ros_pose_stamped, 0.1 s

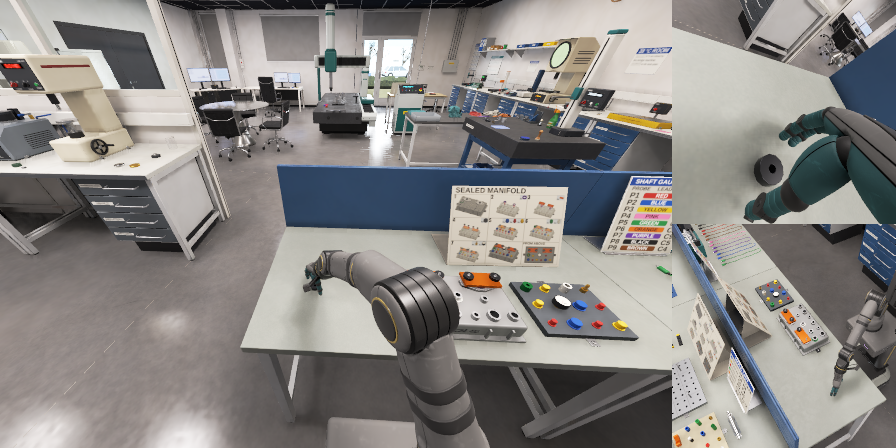R 521 261 25, 0 0 -100, 84 55 0, 70, tips 12 -2 105, 20 80 105, 6 83 105. Base. Camera 27 164 639, 81 4 -59, 5 -100 0
pose: {position: {x: 0.5212, y: 0.2612, z: 0.0247}, orientation: {x: 0.475, y: 0.880, z: -0.001, w: 0.000}}
gripper: {position: 0.0705}
thumb: {thumb_x: 0.0124, thumb_y: -0.0017, thumb_z: 0.1047}
index: {index_x: 0.0199, index_y: 0.0798, index_z: 0.1054}
middle: {middle_x: 0.0056, middle_y: 0.0829, middle_z: 0.1052}
base: {forward: 0.0000, left: 0.0000, turn_left: 0.000}

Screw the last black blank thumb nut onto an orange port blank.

pose: {position: {x: 0.5215, y: 0.2608, z: 0.0148}, orientation: {x: 0.471, y: 0.882, z: 0.000, w: 0.000}}
gripper: {position: 0.0627}
thumb: {thumb_x: 0.0125, thumb_y: 0.0022, thumb_z: 0.1047}
index: {index_x: 0.0199, index_y: 0.0748, index_z: 0.1054}
middle: {middle_x: 0.0056, middle_y: 0.0780, middle_z: 0.1051}
base: {forward: 0.0001, left: 0.0000, turn_left: 0.000}
